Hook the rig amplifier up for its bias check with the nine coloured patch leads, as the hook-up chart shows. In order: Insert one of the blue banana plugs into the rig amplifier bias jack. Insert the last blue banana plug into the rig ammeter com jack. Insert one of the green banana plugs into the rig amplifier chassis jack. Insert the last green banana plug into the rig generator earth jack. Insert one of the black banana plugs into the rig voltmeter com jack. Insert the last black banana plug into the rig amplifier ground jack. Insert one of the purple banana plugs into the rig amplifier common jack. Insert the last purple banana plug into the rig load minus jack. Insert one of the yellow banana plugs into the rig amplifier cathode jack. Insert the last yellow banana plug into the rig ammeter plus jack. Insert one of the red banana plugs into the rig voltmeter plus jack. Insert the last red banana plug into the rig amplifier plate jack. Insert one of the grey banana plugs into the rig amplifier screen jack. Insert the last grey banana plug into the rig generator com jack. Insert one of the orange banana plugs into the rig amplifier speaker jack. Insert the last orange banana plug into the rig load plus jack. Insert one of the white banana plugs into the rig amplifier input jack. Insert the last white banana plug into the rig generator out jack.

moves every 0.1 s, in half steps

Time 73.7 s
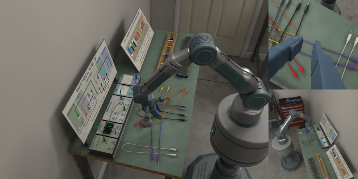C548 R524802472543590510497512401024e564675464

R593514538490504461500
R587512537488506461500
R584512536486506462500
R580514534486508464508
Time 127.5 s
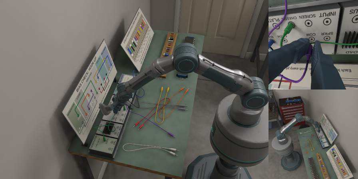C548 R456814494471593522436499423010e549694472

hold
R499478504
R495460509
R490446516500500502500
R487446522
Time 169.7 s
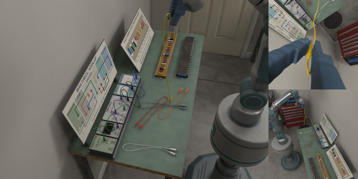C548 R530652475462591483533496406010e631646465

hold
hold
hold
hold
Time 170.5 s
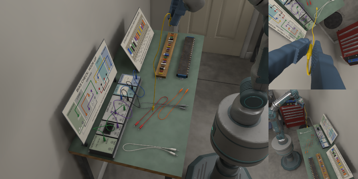C548 R530652475462591483533496406010e631646465

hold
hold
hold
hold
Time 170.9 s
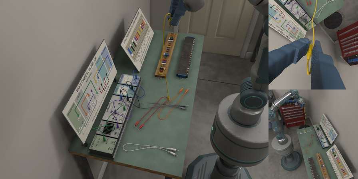C548 R530652475462591483533496406010e631646465

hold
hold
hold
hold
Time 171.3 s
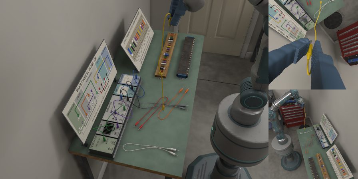C548 R530652475462591483533496406010e631646465

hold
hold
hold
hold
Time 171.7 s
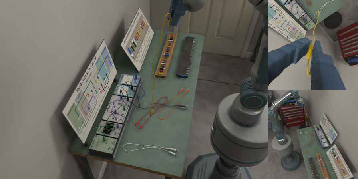C548 R530652475462591483533496406010e631646465

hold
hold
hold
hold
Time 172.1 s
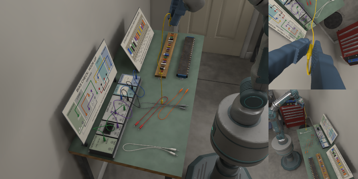C548 R530652475462591483533496406010e631646465

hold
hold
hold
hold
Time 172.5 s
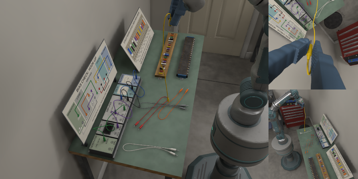C548 R530652475462591483533496406010e631646465

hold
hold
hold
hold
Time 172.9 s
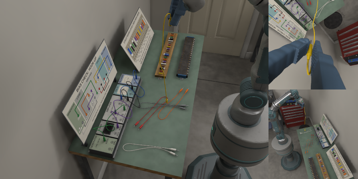C548 R530652475462591483533496406010e631646465

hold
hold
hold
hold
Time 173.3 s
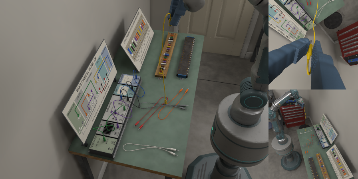C548 R530652475462591483533496406010e631646465

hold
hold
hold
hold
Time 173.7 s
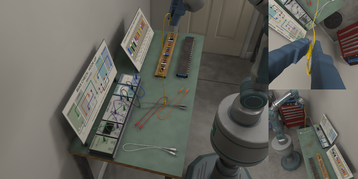C548 R530652475462591483533496406010e631646465

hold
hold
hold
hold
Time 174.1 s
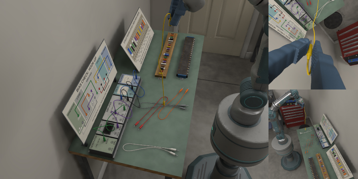C548 R530652475462591483533496406010e631646465

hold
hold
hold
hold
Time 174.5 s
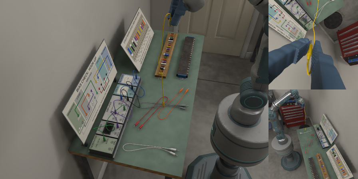C548 R530652475462591483533496406010e631646465

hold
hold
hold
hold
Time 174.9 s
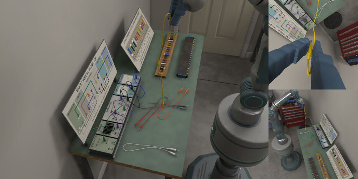C548 R530652475462591483533496406010e631646465

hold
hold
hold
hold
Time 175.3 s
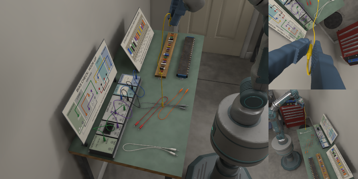C548 R530652475462591483533496406010e631646465

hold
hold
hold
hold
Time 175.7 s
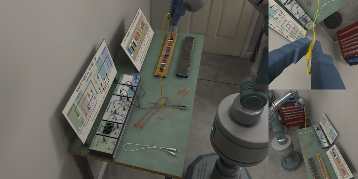C548 R530652475462591483533496406010e631646465

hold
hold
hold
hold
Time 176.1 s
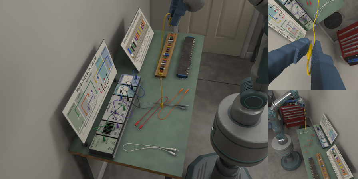C548 R530652475462591483533496406010e631646465

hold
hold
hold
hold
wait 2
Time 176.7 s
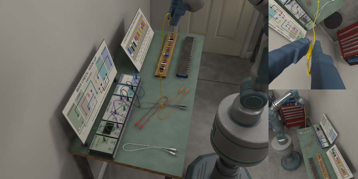C548 R530652475462591483533496406010e631646465

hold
R511520492
R522546484500502498500
R535572476499508494500
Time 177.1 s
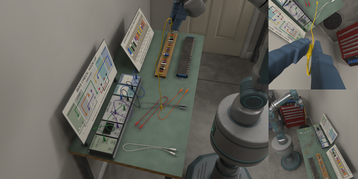C548 R532657474462591483532495405010e635646464

R540586472498512490500
R542598467498512488500
R542600467498510488500
R540602470500508488500
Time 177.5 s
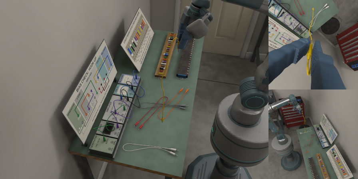C548 R540679467468594485523492403010e648647461

R538602472502508488500
R531604475502510488500
R522606483502510488500
R505608493502512488500
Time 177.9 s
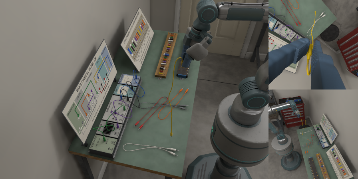C548 R546701463476596489516492402010e655648462

R488608504504514485500
R464598518504516487500
R444588531505518491500
R429574541506522497500
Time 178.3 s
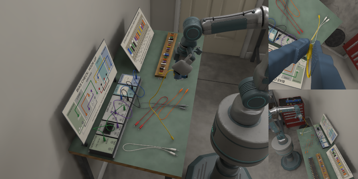C548 R537721467484598494503494400010e644646463

R422564548506522501500
R421558551507522505500
R419556551507522505500
R417556551509520507500
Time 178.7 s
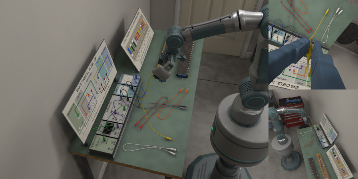C548 R521734477483598500488498401010e626646465

R417558551507520509500
R419560551507518509500
R421562551505518509500
R423564550505518509500
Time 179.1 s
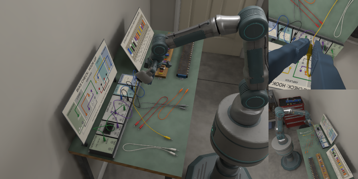C548 R506745485479598506477501403010e608650468

R425568550506516511500
R426570548506516511500
R426570548506514511500
R427570550504514512500
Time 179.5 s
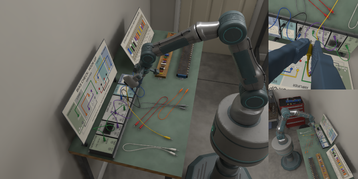C548 R489762496475596512465503406010e591656472

R427570550504514514500
R427570550504514514500
R428570547504514516500
R430574547502512516500
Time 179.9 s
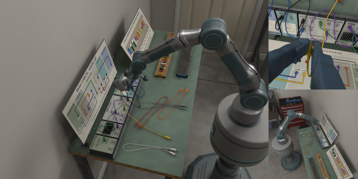C548 R474778506468593517455501411010e576666477

R436578544500512516500
R447588536500510512500
R458596527500508510500
R472602516499508508500
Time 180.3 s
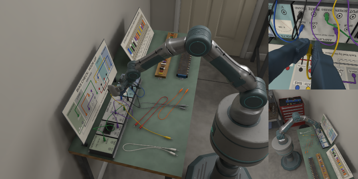C548 R464797512464591518450497414010e563678482

R481598511499506506500
R491582505499504504500
R494560503
R498530502
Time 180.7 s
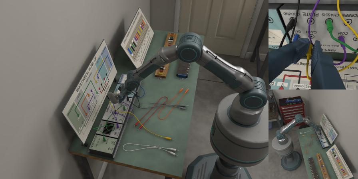C548 R462813513462591519447496415010e555688484

R500510500
hold
hold
hold
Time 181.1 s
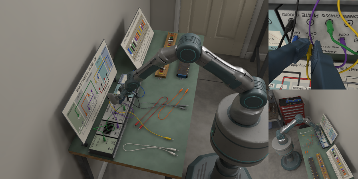C548 R461814513462591519447495415010e554689484

hold
hold
R502478502500502502500
R502458500
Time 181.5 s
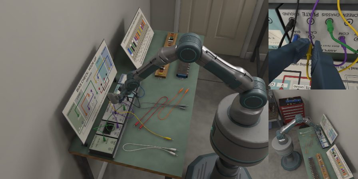C548 R461811513461590519447495415010e555689484

R503440491502502502500
R502442484
R498460472
R495482464500498498500
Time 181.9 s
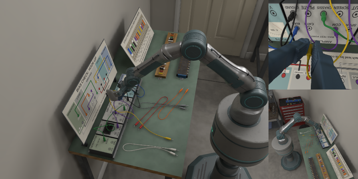C548 R461802509461590520446496416010e558683481

R496496472
R498498488500498500500
hold
hold
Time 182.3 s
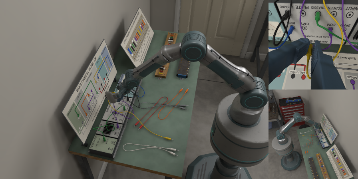C548 R460802507462590520448496415010e558683480

R506512499
R508528499500498498500
R508544499
R506548501500498498500
